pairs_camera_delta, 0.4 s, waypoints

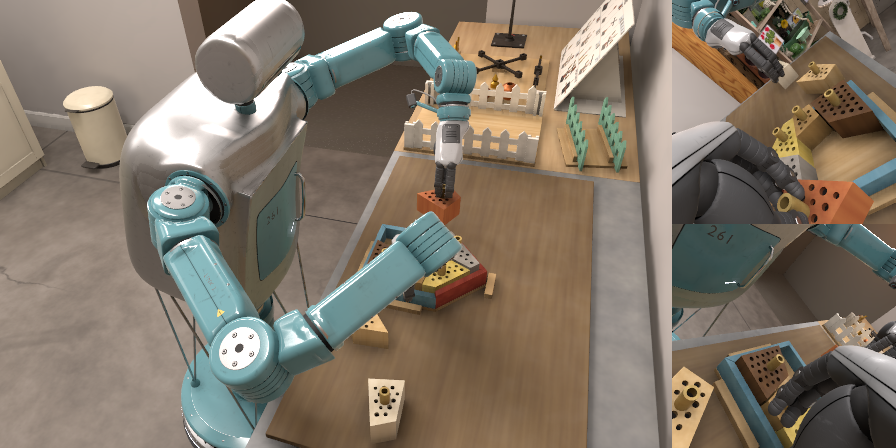R 120 104 979, 7 74 67, -4 -67 75, 30, tips 15 24 124, 24 69 126, 7 69 125. L 221 -73 1171, 7 78 63, 11 -63 77, 8, tips 15 -36 124, 24 -59 125, 6 -58 125. Base. Camera 845, -7 -77 -63

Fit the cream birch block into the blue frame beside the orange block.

R: position x=-26 y=+63 z=-74 rotation rx=-0.2 ry=+11.3 rz=+9.7 grip=-1 thumb thumb_x=+0 thumb_y=+0 thumb_z=+0 index index_x=+0 index_y=+0 index_z=+0 middle middle_x=+0 middle_y=+0 middle_z=+0 | L: position x=-29 y=+32 z=-40 rotation rx=+1.3 ry=+20.8 rz=+18.1 grip=-8 thumb thumb_x=+1 thumb_y=-8 thumb_z=-2 index index_x=-1 index_y=+4 index_z=-1 middle middle_x=+0 middle_y=+3 middle_z=-1 | base forward=+0 left=+0 turn_left=+0.0
